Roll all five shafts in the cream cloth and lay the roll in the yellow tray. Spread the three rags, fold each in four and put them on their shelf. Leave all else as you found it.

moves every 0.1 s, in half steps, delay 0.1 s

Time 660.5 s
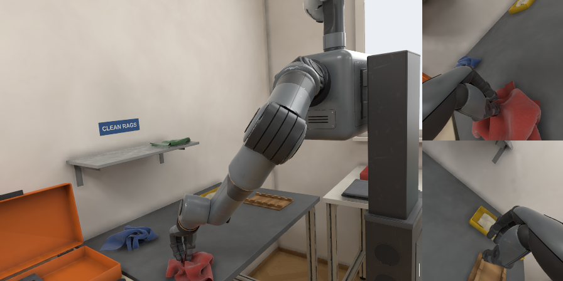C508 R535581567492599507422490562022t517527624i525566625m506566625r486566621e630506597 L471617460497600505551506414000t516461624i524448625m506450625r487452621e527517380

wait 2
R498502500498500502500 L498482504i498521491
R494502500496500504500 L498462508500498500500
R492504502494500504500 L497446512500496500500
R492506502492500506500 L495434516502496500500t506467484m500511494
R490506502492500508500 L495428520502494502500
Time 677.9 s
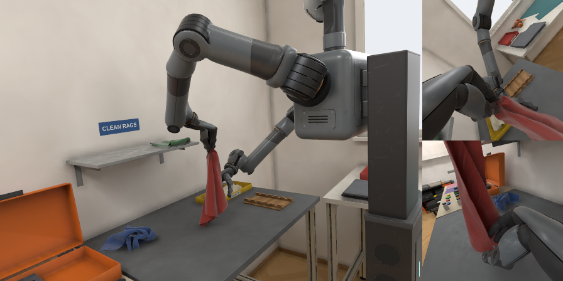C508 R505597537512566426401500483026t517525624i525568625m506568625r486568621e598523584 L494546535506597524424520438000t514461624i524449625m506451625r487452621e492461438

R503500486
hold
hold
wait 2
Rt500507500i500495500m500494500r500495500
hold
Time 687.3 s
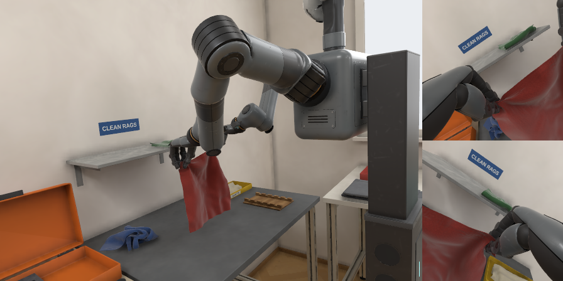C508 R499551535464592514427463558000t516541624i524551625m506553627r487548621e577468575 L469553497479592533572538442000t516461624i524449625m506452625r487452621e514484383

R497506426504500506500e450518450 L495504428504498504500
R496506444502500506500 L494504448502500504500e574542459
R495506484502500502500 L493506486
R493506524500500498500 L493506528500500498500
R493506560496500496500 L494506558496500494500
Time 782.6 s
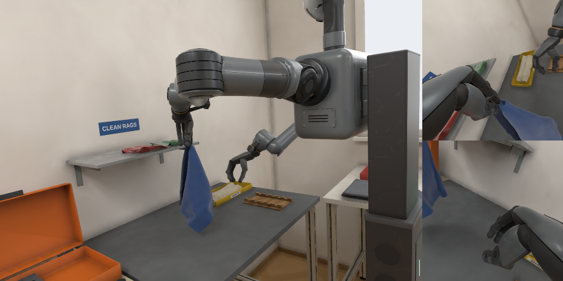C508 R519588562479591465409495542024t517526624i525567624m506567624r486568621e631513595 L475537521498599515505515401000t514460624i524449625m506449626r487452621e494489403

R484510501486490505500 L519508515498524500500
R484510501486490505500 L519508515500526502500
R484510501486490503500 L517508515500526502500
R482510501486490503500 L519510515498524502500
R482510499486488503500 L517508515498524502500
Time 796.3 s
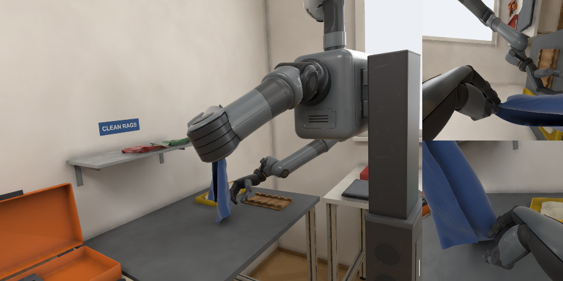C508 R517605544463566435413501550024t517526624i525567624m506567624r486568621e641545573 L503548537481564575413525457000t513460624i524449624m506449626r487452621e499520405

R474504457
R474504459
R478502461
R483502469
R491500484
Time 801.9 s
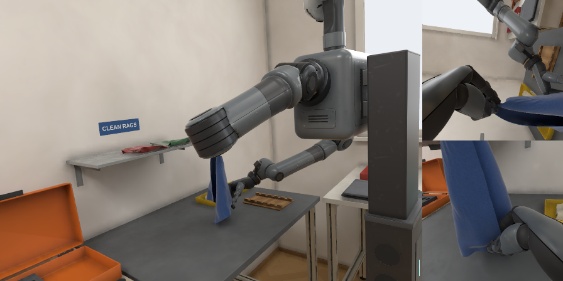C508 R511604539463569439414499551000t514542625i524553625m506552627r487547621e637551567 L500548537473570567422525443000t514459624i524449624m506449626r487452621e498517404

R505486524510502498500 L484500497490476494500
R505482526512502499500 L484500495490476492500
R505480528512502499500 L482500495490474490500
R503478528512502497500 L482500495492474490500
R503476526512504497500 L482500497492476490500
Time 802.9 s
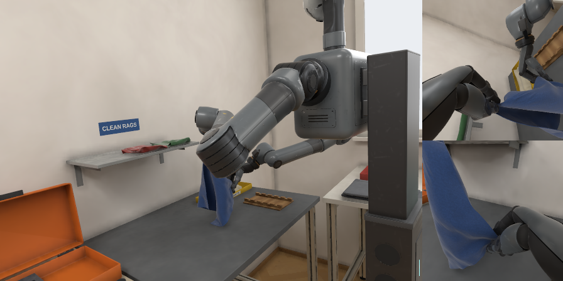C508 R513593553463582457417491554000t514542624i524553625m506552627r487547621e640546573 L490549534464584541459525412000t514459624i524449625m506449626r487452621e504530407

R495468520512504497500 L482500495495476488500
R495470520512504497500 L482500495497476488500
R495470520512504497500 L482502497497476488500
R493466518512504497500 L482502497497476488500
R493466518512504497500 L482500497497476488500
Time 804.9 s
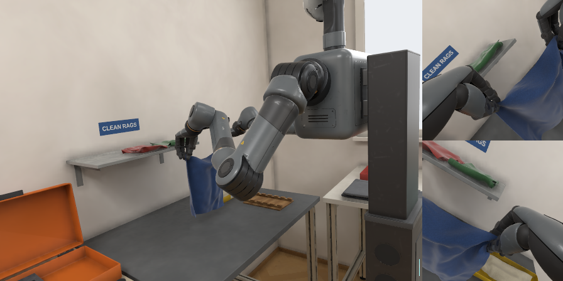C508 R502557569471596500424477560000t514543624i524553625m506552627r487547621e620534584 L470551528484597519557525421000t515458623i524447625m506449626r487452621e513548420

R490474502506504496500 L482502493508474490500
R490476502506502498500 L482502495508476492500
R492480502506502500500 L482502495508478492500
R494486502504502500500 L486500495506482494500
R496492500 L492500496504488496500
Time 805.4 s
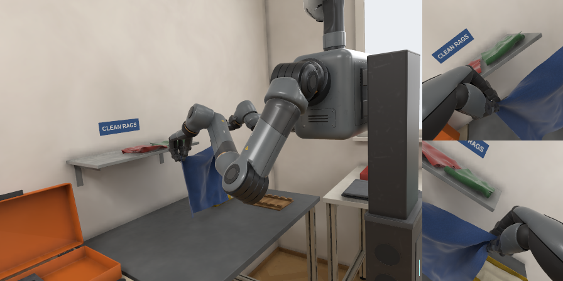C508 R500551570473596506425475561000t514543624i524553625m506552627r487547621e615532584 L465551527488596524575525438000t516458623i524447625m506449626r487452621e517552424

R498494500 L496500498502494498500
hold
hold
hold
hold
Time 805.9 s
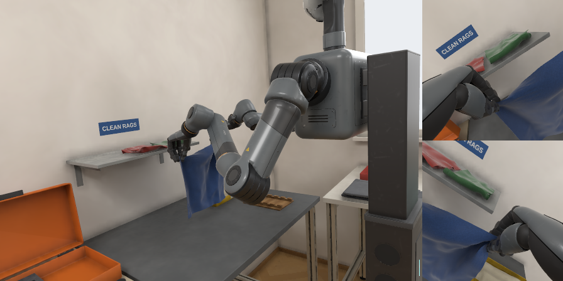C508 R500551570473596506425475561000t514543624i524553625m506552627r487547621e614532584 L465552527488596524576525440000t516458623i524447625m506449626r487452621e517552424

hold
hold
hold
hold
hold
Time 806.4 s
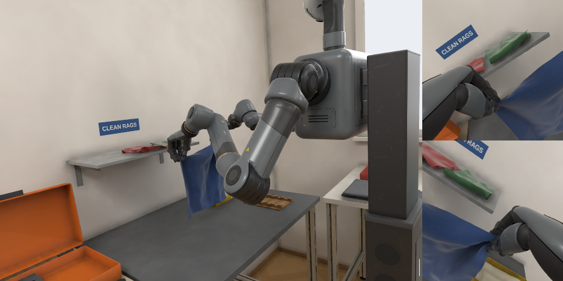C508 R500551570473596506425475561000t514543624i524553625m506552627r487547621e614532584 L465552527488596524576525440000t516458623i524447625m506449626r487452621e517552424

hold
hold
hold
hold
hold
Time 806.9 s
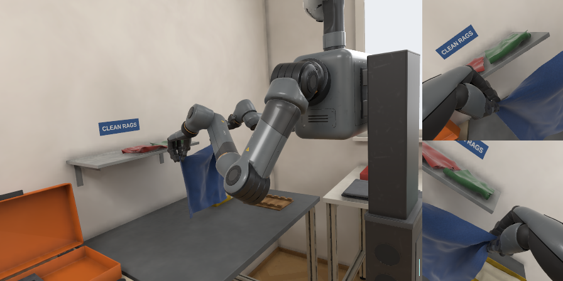C508 R500551570473596506425475561000t514543624i524553625m506552627r487547621e614532584 L465552527488596524576525440000t516458623i524447625m506449626r487452621e517552424

hold
hold
hold
hold
hold
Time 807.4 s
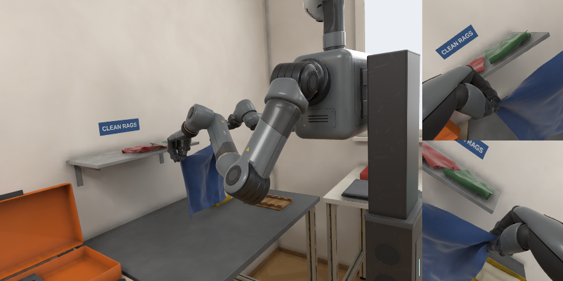C508 R500551570473596506425475561000t514543624i524553625m506552627r487547621e614532584 L465552527488596524576525440000t516458623i524447625m506449626r487452621e517552424

hold
Le487486485
Le465464469
L500500500e452448460
Le450440460
Le453436464
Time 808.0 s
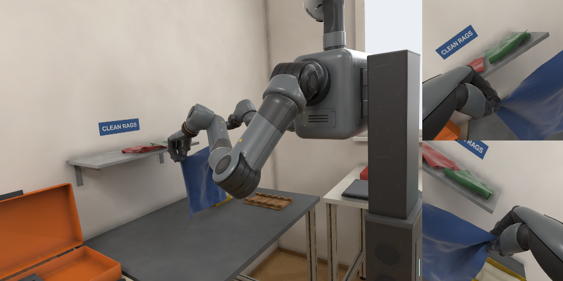C508 R500551570473596506425475561000t514543624i524553625m506552627r487547621e614532584 L465552527488596524576525440000t516458623i524447625m506449626r487452621e508542416

L502500500e457434468
Le459432472
Le461430478
L500500500500502498500e467430483
Le471430487
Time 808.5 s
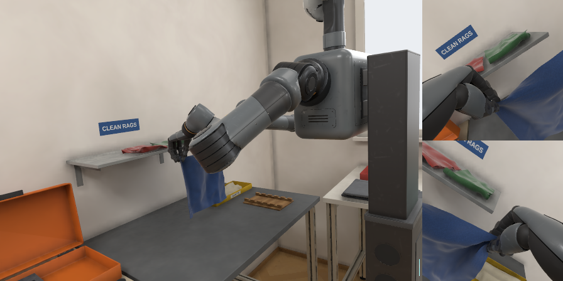C508 R500551570473596506425475561000t514543624i524553625m506552627r487547621e614532584 L465552527488596524576525439000t516458623i524447625m506449626r487452621e497523410

Le472430491
R504512500502500500500 L502510496502500500500e486456491
R510526498 L504524490e505492488
R520540491504500502500 L515538481504500502500e517508479
R533546479 L527546473506500504500e525514471
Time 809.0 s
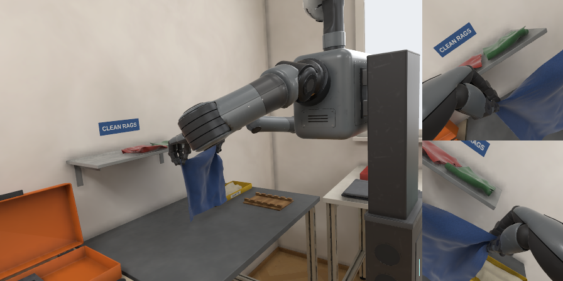C508 R502556569472596507425473560000t514543624i524553625m506552627r487547621e617534583 L466557525487596526575526440000t516458623i524447625m506449626r487452621e496515406

R541550472504500504500 L537548466504500504500e533522465
R545548468504500504500 L544546464504500504500e535520465
R546548464504498504500 L543546466504500504500e537520468
R543550466504500504500 L543548468504500504500e539524470
R541552468504500504500 L541550468504500504500
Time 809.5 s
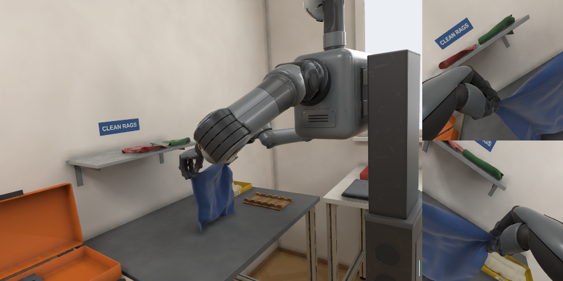C508 R514571560468594511426468559000t514543624i524553625m506552627r487547621e629540579 L479571515483594530574532441000t516458623i524447625m506449626r487452621e505520397

R541550466504500504500 L539550466504500504500
R541550466504500504500e537514482 L539550466504500504500
R541550466506500504500e537512484 L541550468504500504500
R541552468506500506500e537514480 L541552468506500506500
R541554468504500506500e537514478 L539552468506498506500
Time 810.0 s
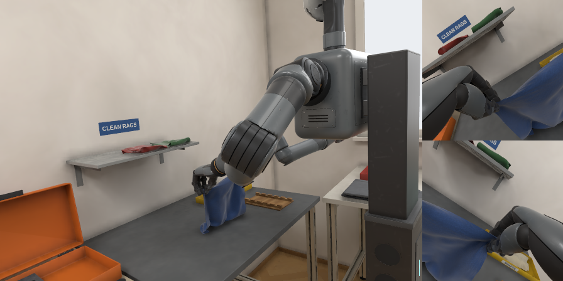C508 R524583552464592515428462558000t514543624i524553625m506552627r487547621e639545574 L488584507479592533572538442000t516458624i524447625m506449626r487452621e519527389

R541552468506498506500e535512477 L539550468506498506500e553518478
R541552468506498508500e533512477 L539550468506500508500e551514480
R541552468506500508500e529512477 L539552468506500508500e551512482
R543552468508500508500e525510477 L539550468508500508500e545510486
R541552466508500508500e521510477 L539550466508500508500e536506490
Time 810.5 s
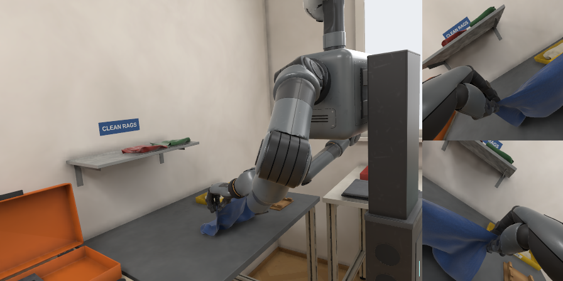C508 R536597543457588520431453555000t514543624i524553625m506552627r487547621e648548567 L499597498472588538569547445000t516458624i524447625m506449626r487452621e533531384

R541550466508500510500e519510477 L541552466510500510500e528506493
R543550468509500512500e515512477 L541550466509500512500e518508499
R545552466511500514500e511512474 L543550466511500514500
R543550466513500515500e505514474 L543548466513500515500e504514510
R543548466513500515500 L543548466513500515500e501520514
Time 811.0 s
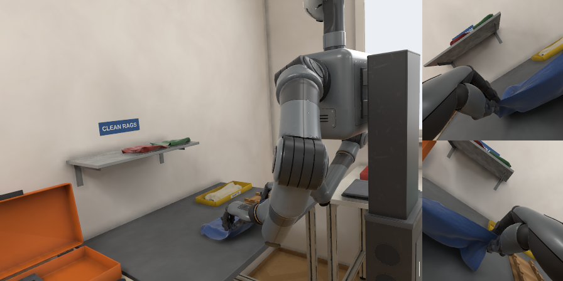C508 R548612533445578530438438549000t514543624i524553625m506552627r487547621e651552560 L512612488460578548562562451000t515458624i524447625m506450626r487452621e538533385

R537540472511498514500 L535540471511500514500
R527530477508498510500 L527530479508500510500
R517518487504500506500 L516518489504502506500
L506508496
hold
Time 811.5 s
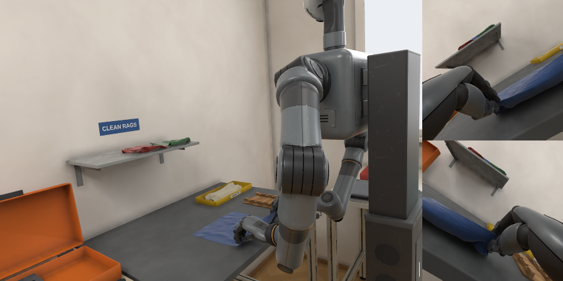C508 R553617529440572533443432545000t514543624i524553625m506552627r487547621e651555556 L517618484455572552557568454000t515459624i524447625m506450626r487452621e540537387

hold
hold
hold
R502502500504500504500 L500500496504498504500
R504502498508500508500 L502502496508498508500
R504502498508500510500 L502502496508500510500
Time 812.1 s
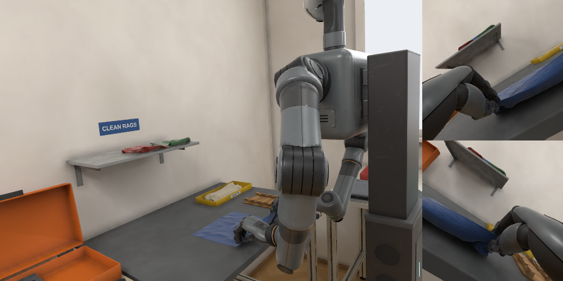C508 R553617529438571534444430544000t514543624i524553625m506552627r487547621e650555555 L517618483453571553556570456000t515459624i524447625m506450626r487452621e540539388

R504502498508500510500 L502502494508500510500
R506502498510500510500 L502502494508500510500
R506502498510500510500 L502502496510498510500
R506502498510500510500 L502502496510498510500
R504502498508500510500 L502502496508500510500
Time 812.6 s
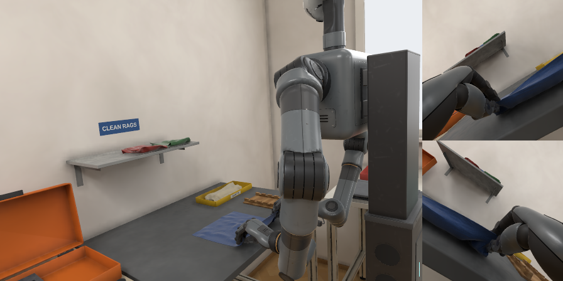C508 R555617528431560541453420537000t514543624i524553625m506552627r487547621e648557553 L518618482446560559548580463000t515459624i524447625m506450626r487452621e542542390

R504500498508500510500 L502502496508500510500
R504500500506500508500 L504500496508500508500
R504500500504500504500 L502500498504500506500
R502500500502500502500 L500500498
hold
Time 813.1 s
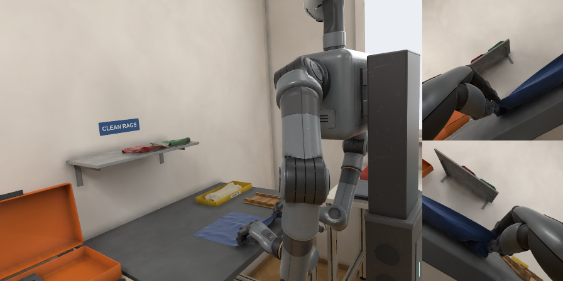C508 R555617528428554543457416534000t514543624i524553625m506552627r487547621e647558551 L518618482442554562542584466000t515459624i524448625m506450626r487452621e542544392

hold
hold
R500496500498500498500t507534484 L500496500498500496500
R500492498496500496500t505524490i499488494m500493495r500505501 L502492500496500494500t504479490i499511495m500505496r500496500
R502492498494500494500t503502497i500504499m500504497r499513501 L502492500494500494500t502498497i500498498m500494498r499490500
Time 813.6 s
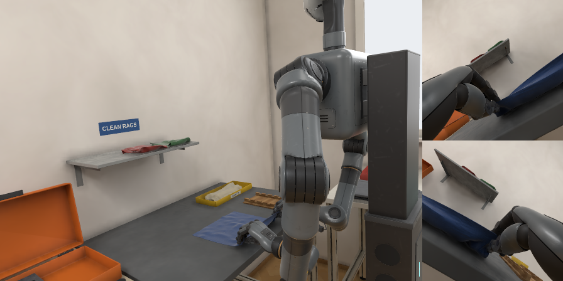C508 R555616528429556542456418535000t514543624i524554625m506553626r487550621e648557551 L518617482444557560545582465000t515459623i524447625m506449625r487450621e542543391

R502492498494500494500t503488499i501513500m500511499r499516500 L502492498496500494500t502511500i501488500m500487499r499486501
R502492498496500496500t503484499m500512499 L504492496496500496500t502514500i501488500m500488499r499491500
R504494498496500496500t501485501i501508500m500510500r499507500 L504492496496500496500t501513501i501490500m500490500r499492500
R508492494496500496500t500493500i500502499m500504499r500503500 L506492494496500496500t500506500i500497500m500496500
R512488493496500496500 L510490490496500496500t500501500
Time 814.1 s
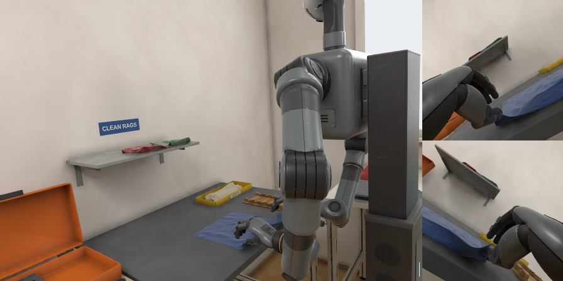C508 R556615527431561540452421538022t517528623i525566625m506566624r486565621e651556553 L519615481446561558548579462022t517472623i525434624m506434624r486436621e542539388

R516486491496500494500t500501500i500499500m500499500 L513486487496500494500m500501500
R518482489494500492500 L515480485494500492500
R516476489492500492500 L515476485492500492500
R514476491492500490500 L510476488492500490500
R508484494 L506484494
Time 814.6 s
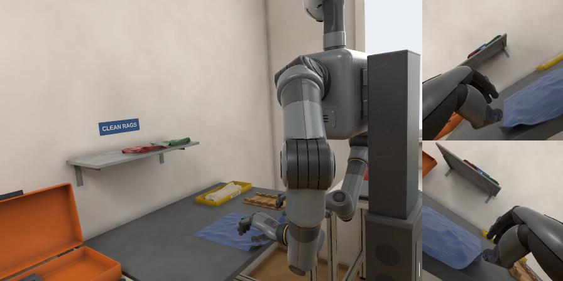C508 R561609524437568536446427543020t517529623i525565625m506565624r486565621e657553555 L523610477451568554554572457021t517472623i525435624m506435624r486435621e541532382

R502494498498500498500 L502494498498500498500
R500500500
hold
hold
hold
R494500506496500494500t500494500i501506500m500506500r499506500 L494500506496500496500t500507500i501493500m500493500r499493500
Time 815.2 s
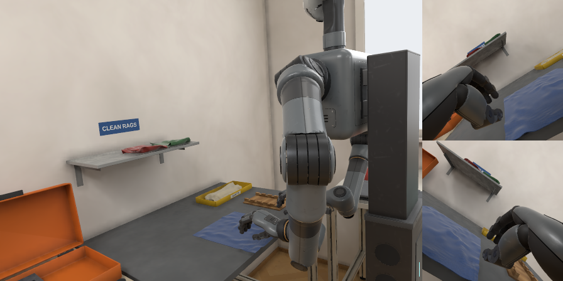C508 R561609524437569536445428543020t517529623i525565625m506565624r486565621e657552556 L524609477452569554555571457020t517472623i525435624m506435624r486435621e541531382

R484500511493502488500t500492500i501508500m500508500r499508500 L485500513490498492500i501492500m500492500r499492500
R473498517489504482500 L477500521483498485500t500506500
R467498521485504475500 L473498527479496479500
R465498523483504473500e491496514 L469498529477496477500
R463498522483504471500 L469498531475498477500
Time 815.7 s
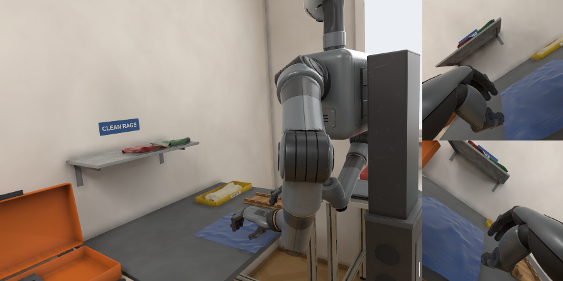C508 R555609528453583528435445552035t517521623i526573625m506573624r485573621e656551558 L517610482462584540566554448036t517479623i526427624m506427624r485427621e540529381

R461498524483504471500 L467498531475498477500
R463498524483502471500 L467498531475498479500
R463498524483502471500 L467498533475498479500
R461498524483502471500 L467500533475498477500
R459502524481502471500e455508512 L467504533475500477500
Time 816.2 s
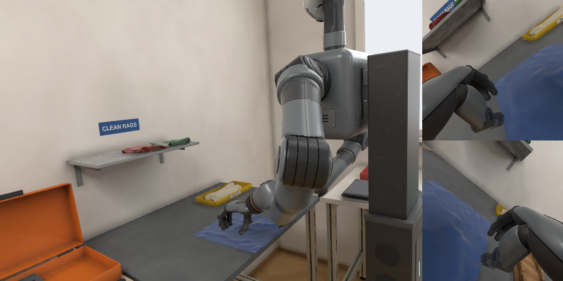C508 R545609535478597514424474560036t517521623i526573625m506573624r485573621e650553559 L509610490482597518576526440036t517479623i526427624m506427624r485427621e538534385

R459510526481502471500e447506514 L465512533475500477500
R457526526483502473500 L465528535477500477500
R461542526485500477500 L469544533481500479500
R477544517491500488500 L481546519
R494536506 L494538506496500496500
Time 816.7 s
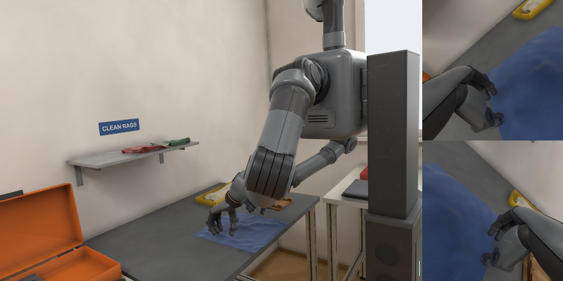C508 R536618540500600500422500562036t517521623i526573625m506573624r485573621e638555561 L501619498500600500578501437036t517479623i526427624m506427624r485427621e526541397

R502520498 L502520498
hold
hold
hold
hold
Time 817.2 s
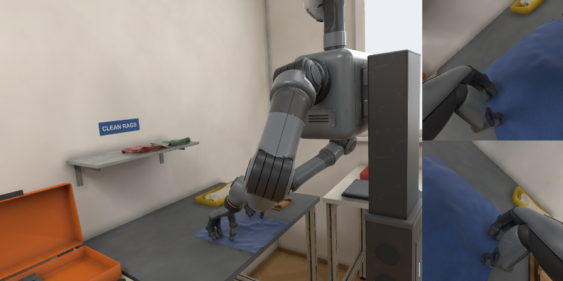C508 R536620540500600500422500562036t517521623i526573625m506573624r485573621e637555560 L501621498500600500578500437036t517479623i526427624m506427624r485427621e526542397

L500500500
R500504500 L502504500
R500512500 L500510500
R500514500 L500514500
R500512500 L500512502
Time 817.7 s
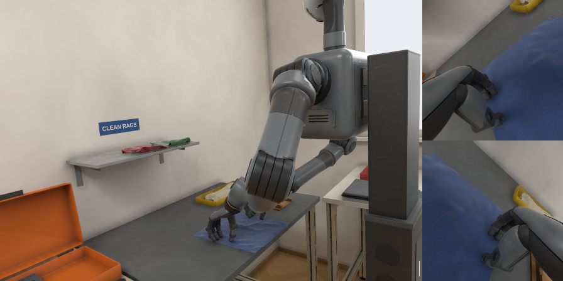C508 R536622540499600500422499562036t517521623i526573624m506573624r485573621e637555560 L501623498500600500578500437035t517479623i526427624m506428624r485427621e527543398

R502512500 L500510500500500500500
Lm500499501
Lt500500501
Rt500499500
R502510500m500500501 Lm500498501
Rt500499501
hold
Lm500498501
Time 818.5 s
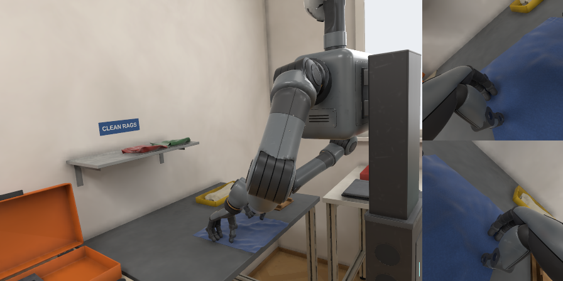C508 R536622540499600500422499562035t517521624i526573625m506573625r485573621e637556559 L501623498500600500578500438035t516479624i526427624m506428624r485427621e527543398

hold
Lt501501500
R500510502498500498500m500501500 L500510498
L500508498498500498500m500497501
R502508500t500498500
R502508500t500506499i500496500m500496500r500495500 Lt500495500i500504500m500504501r501506500
Rt500506500
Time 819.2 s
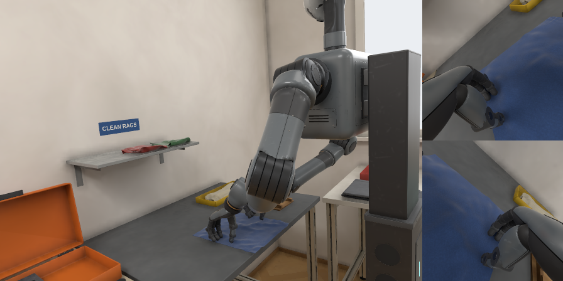C508 R536622540500600500422500562035t517521624i526573625m506573624r485573621e637556560 L501623498500600500578500437036t517480624i526427624m506428624r485427621e527543398

R502510500i500496500m500496500r500495500 Lt500495500i500504500m500505500r501506499
Rt500504500i500496500m500496500r500495500 Lt500495500i500504500m500505500r501506499
Rt501505500i500496500m500496500r500495500 L500510498i500504500m500504500r500506500
Ri500496500m500496500r500495500 Lt500495500i500504500m500504500
Rt501505500i500496500m500496500r500495500 Lt500495499i500504500m500504500r500505500
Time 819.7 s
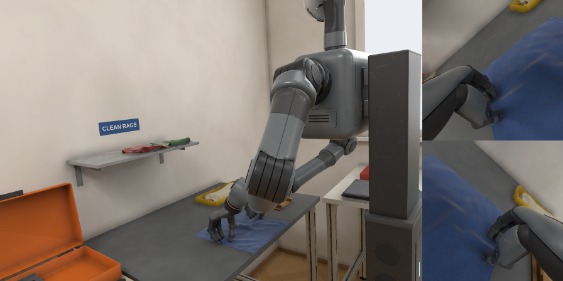C508 R536622540500600499422500562023t516527624i525566625m506566624r486564621e637555559 L501623498500600500578500437022t516473624i525434624m506435624r486437621e526543398

Rt500506499i500496500m500496500r500495500 Lt501494499i500504500m500504500r500505500
Rt500506499i500496500m500496500r500494500 Lt501495500i500504500m500504500r500505500
Rt500506500i500496500m500496500r500494500 L500508496i500504500m500504500r500505500
R502508502i500496500m500496500r501494500 Lt500497500i500504500m500504500r500505500
Rt500504500i500496500m500496500r501494500 L500510496t500496500i500504500m500504500r500506500
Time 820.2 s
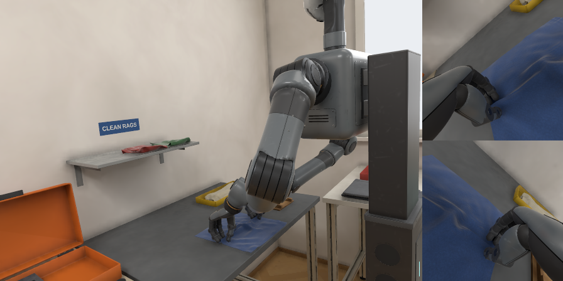C508 R536622540500600499422500562010t516533624i525560624m506560624r487556621e637556560 L501623498500600500578500437010t517467624i525440624m506442624r487445621e527543398

Rt500505500i500496500m500496500r501494500 Lt500496500i500504500m500504500r500506500
R500510502t500505500i500495500m500496500r500494499 Lt500495500i500504500m500504500r500505500
Rt500505500i500495500m500496500 Lt500495500i500504500m500504500
Ri500495500m500495500r500498500 Lt500494499i500504500m500504500
Rt501502499i499494499m500495500 L498510498t500493499i500505500m500504500
